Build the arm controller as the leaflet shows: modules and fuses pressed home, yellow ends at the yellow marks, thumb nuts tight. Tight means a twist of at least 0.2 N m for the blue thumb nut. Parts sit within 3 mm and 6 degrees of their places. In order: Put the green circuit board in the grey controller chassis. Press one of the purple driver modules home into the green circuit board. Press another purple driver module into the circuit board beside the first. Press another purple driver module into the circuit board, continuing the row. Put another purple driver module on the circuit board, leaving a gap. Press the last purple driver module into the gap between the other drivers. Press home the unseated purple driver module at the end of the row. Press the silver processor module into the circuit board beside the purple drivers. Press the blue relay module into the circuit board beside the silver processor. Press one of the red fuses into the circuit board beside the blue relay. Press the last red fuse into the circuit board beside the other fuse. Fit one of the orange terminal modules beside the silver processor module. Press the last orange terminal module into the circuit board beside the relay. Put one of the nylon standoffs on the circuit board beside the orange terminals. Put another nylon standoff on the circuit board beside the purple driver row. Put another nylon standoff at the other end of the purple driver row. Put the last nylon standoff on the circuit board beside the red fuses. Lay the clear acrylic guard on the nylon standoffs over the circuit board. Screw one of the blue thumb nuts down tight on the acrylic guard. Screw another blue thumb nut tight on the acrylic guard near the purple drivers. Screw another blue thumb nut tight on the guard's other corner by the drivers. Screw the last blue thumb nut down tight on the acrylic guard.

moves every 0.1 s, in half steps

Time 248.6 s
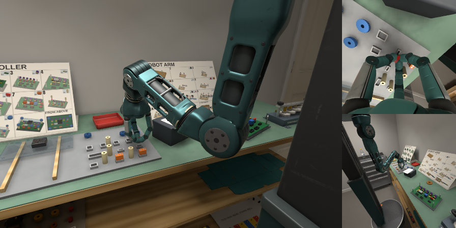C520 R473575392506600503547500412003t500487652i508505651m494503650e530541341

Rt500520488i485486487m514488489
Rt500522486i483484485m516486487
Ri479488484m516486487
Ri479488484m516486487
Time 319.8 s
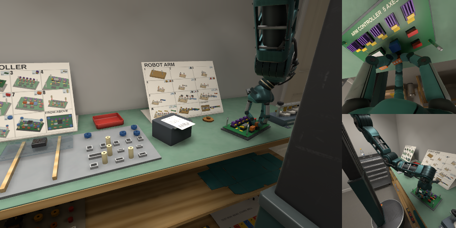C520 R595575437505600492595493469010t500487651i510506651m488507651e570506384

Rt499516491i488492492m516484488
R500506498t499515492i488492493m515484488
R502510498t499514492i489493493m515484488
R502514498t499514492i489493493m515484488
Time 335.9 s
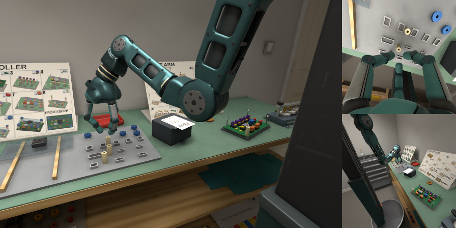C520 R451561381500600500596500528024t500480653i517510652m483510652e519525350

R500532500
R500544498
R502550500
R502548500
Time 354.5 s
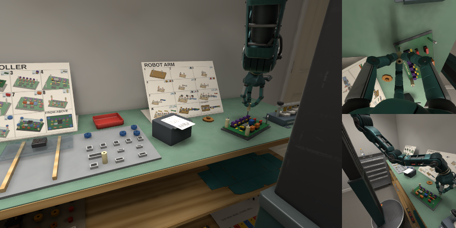C520 R595564468500600501484501401010t500488652i512507652m488507652e563504391

Ri489495494
R500502500i489495494
R500506500i489495494
R500512500i489495494
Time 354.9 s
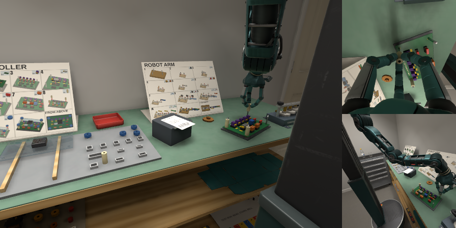C520 R595565468500600501484500401010t500488652i512507652m488507652e563504391

R500522500i489495494
R500532498i490495495m511494494
R500534500i489495495
R500532500i490495495m511494494
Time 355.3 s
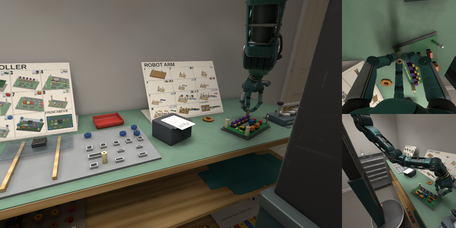C520 R595572468499600500484500401010t500488652i512507652m488507652e564503392

R500524498i489495494m511494494
R500516498
hold
hold
hold
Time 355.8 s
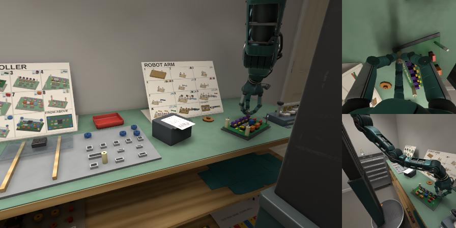C520 R595574468500600501484501401010t500487652i512507652m488507652e564502393

Rt500506497i492496496m508496496
Rt500502499i497499499m503498499
Rt500499500i501500500m499500500
Rt500499500i501501500
Rt500498500i502501500m498501500
Rt500498500i502501500m498501500
Rt500497500i503502500m497502500
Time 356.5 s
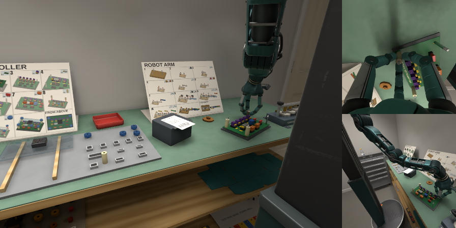C520 R595575468500600500484500401016t500484653i514508652m485508652e564502393

Ri501501500m499501500
R500498502t500497500
hold
Ri501500500m499500500
hold
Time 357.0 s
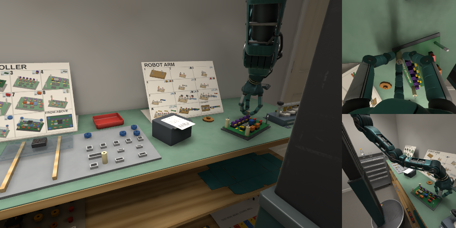C520 R595574468500600501484500401020t500481653i515509652m484509652e564502393

R500496500
R500480500
R495462497498498500500
R467446486498488500500
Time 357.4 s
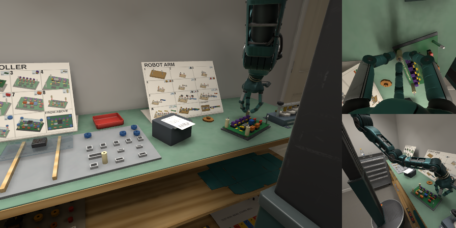C520 R595570468500600500485500401021t500481653i516509652m484509652e563503392

R434438472500476500500
R400456455500462500500
R373478442498452500500
R362494436498448500500
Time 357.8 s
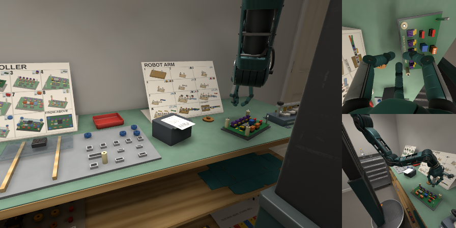C520 R575561459500600501511500401021t500481653i516509652m484509652e553514381

R361500432498448500500
R363502430498446502500
R365502427498446502500
R366502423498446502500
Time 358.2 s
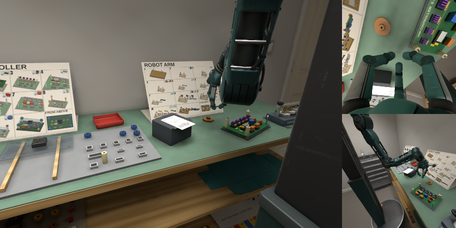C520 R546561444500600501548500412021t500481653i516509652m484509652e542523367

R367502419498446500500
R371500418498448500500
R371502416498448502500
R374502413498446502500
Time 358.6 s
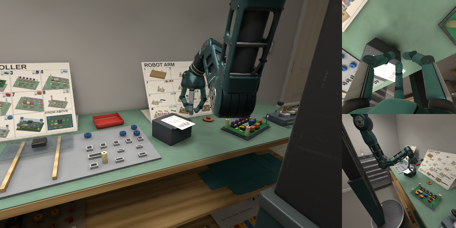C520 R518560427501600501578500437021t500481653i516509652m484509652e535526354

R378502413498446502500
R380500410498446502500
R382500410498448502500
R386502409498448500500
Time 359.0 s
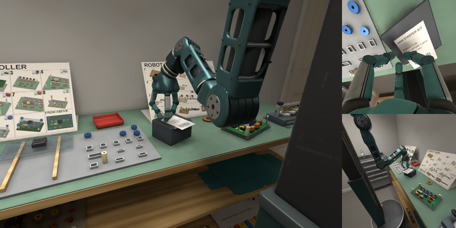C520 R492560407501600501596499472021t500481653i516509652m484509652e533527346

R390502409496446501500
R392502408496446503500
R393500408498448502500
R398500409498448502500
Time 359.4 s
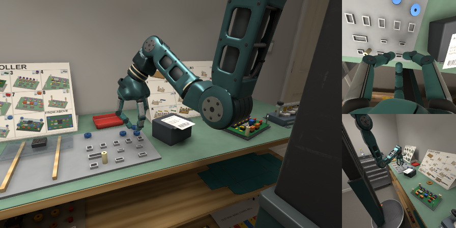C520 R469561388501600501599499511021t500481653i516509652m484509652e529527346

R402500410498448502500
R419502425498456502500
R443502445498468502500
R468500469498482502500
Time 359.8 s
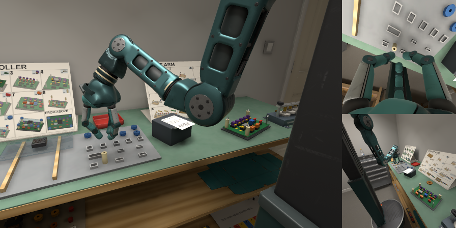C520 R452561372501600501591499542021t500481653i516509652m484509652e521526347

hold
hold
R500500500498500500500
hold
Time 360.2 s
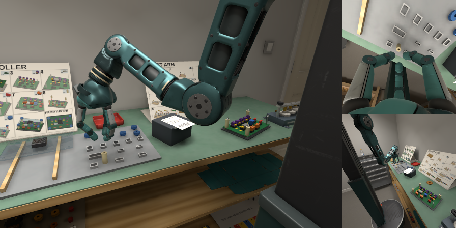C520 R451561371500600500589500545021t500481653i516509652m484509652e520526347

R500502500t500499500i501501500m499501500
R500514500
R500528500
R502542500
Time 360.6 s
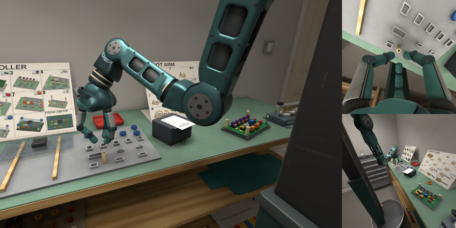C520 R451564371501600500589500545023t500480653i517510652m483510652e521526347

R502552500
R500548500
R500540500
R500528500
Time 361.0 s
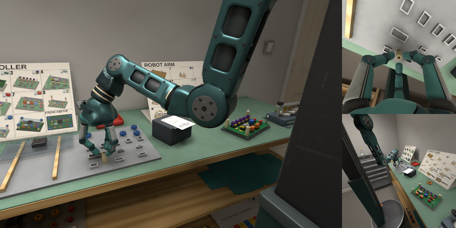C520 R451574370501600500589499545024t500480653i517510652m483510652e523526346

R500520500
R500510500
hold
hold
Rt500506500i496498500m504498500
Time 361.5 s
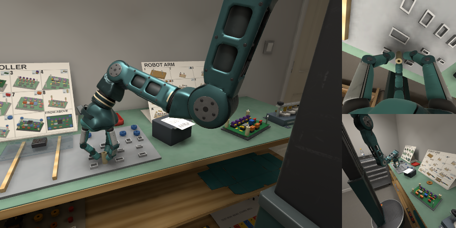C520 R451577370500600500589500545024t500480653i517510652m483510652e523526345

hold
Rt500506500i496498500m504498500
R500498498t500506500i496498500m504497500
Rt500506500i496498500m504498500
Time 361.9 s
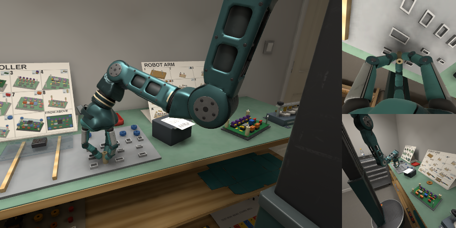C520 R451576370500600500589500545014t500486653i514508653m486508653e523526345

R500498500t500502500i499500500m501499500
R500494500t500504497i495497497m505497497
R500486500t500507495i491495494m510495494
R500474500t500509494i489494493m512493492
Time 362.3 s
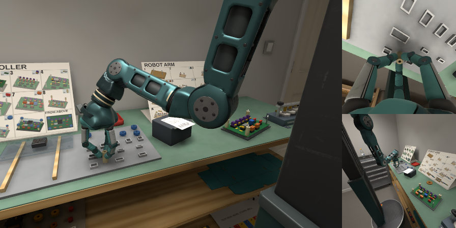C520 R451575370500600500589500545011t500488653i512507652m487507653e523526345

R505460503500502500500i490494494m512494493
R523438516500510500500t500508496
R544424530500520500500m511494494
R574428547500532500500
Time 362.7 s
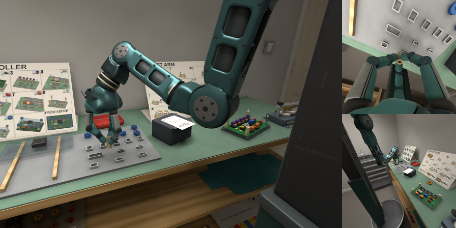C520 R456562374500600500593500538010t500488652i512507651m487507652e524527346

R595442562500540500500
R606468568500544498500
R610490569500546498500
R610500569500546498500
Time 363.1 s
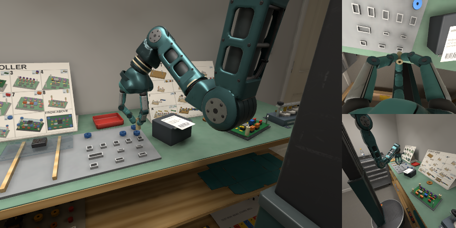C520 R477554388499600500600501507010t500488652i512507651m487507652e532528343

R612500569500544498500
R614502568499544496500
R616502568501544496500
R620502567502546498500
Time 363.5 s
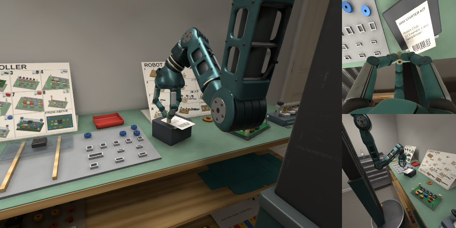C520 R502554402499600499597501474010t500488652i512507651m487507652e535528342

R625502569502546498500
R624502567500544498500
R626502566500544498500
R628500566501546496500
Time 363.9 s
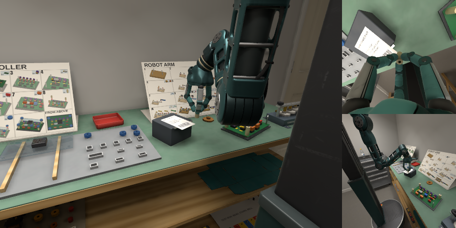C520 R528554416499600499583501444010t500488652i512507651m487507652e538527349

R630500564501546496500
R634500563500544498500
R635502560500544498500
R635502558502546498500
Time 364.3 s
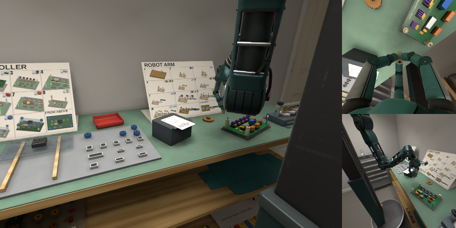C520 R556554430499600499560500420010t500488652i512507651m487507652e545524360

R636500556502546498500
R638500554500544498500
R640500551500544498500
R639500550502546498500
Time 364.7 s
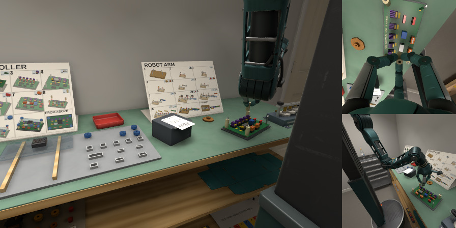C520 R586554441499600499530499405010t500488652i512507651m487507652e558518372

R635500546502544498500i490496495
R610500537502536498500
R580500526501526496500
R543500512501514496500i490496495m512493494
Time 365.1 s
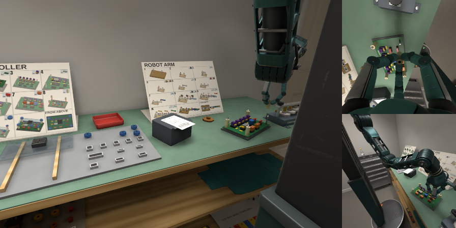C520 R609554449499600499504499400010t500488652i512507652m487507652e570508381

Ri490496495
Ri490496495
Ri490496495
R500502500500498500500i490496495
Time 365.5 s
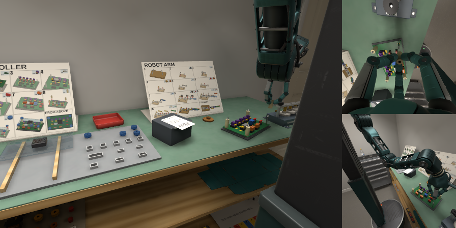C520 R611554450500600500502500400010t500488652i512507652m487507652e571508381

R500510502500484500500i490496495
R501518504500470500500i490496495
R499520504500474500500i490496495
R498518502500488500500i490496495
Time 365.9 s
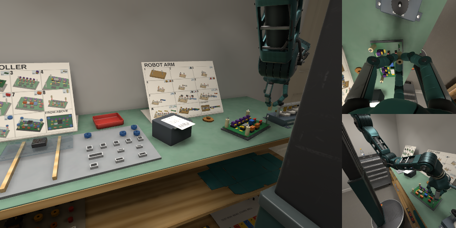C520 R611557450500600500517500401010t500488652i512507652m487507652e573506382

R500512498500496500500i490496495
R500504498i490496495m512493493
Ri490496495
Ri490496495
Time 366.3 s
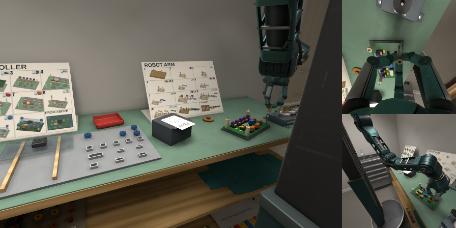C520 R611559450500600500519499402010t500488652i512507652m487507652e573506382

R500502500i490496495
R498510500i490496495
R498518500t500507497i490496495
R498520500i490496495
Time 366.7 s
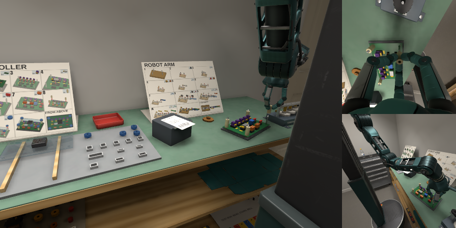C520 R611561450500600499519499402010t500488652i512507652m487507652e572506382

R500516500i490496495
R500512500i490496495
R500510500i490496495
Ri490496495
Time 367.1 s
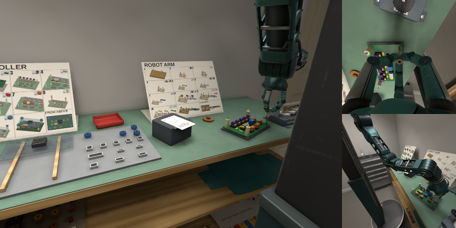C520 R611564450500600499519499402010t500488652i512507652m487507652e572506382

R500502500i490496495
Ri490496495
Ri490496495
R500500500i490496495
R500506500i490496495
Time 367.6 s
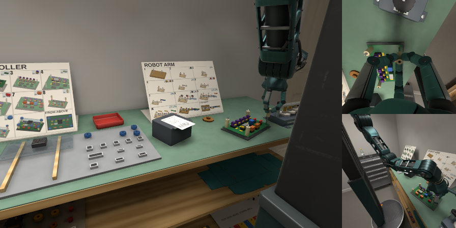C520 R611565450500600500519500402010t500488652i512507652m487507652e572506382

R500512500i490496495
R500522500i490497495
R500530500i490497495
R500532500i490497495
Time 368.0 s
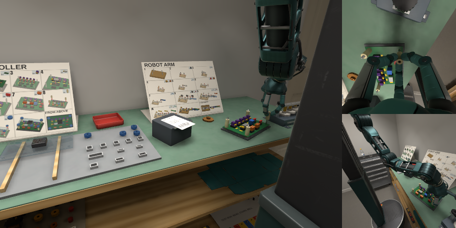C520 R611569450500600499519499402010t500488652i512507652m488507652e573506382

R500532500i490496495
R498524500i490496495
R498516498i490496495
Ri490496495
